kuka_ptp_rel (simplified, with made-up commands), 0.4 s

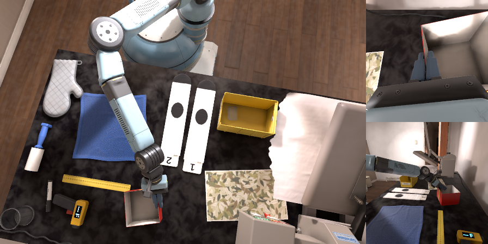R joints 127 74 68 80 77 -27 42, 174 -939 112, 24 -74 -63, -95 -31 -1, 7. Camera 252 -818 1106, -4 22 -97, 98 19 0

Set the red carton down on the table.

PTP_REL {A1 -0.37, A2 2.46, A3 -1.13, A4 -0.57, A5 -4.83, A6 1.40, A7 2.96}
GRIP(4.5)
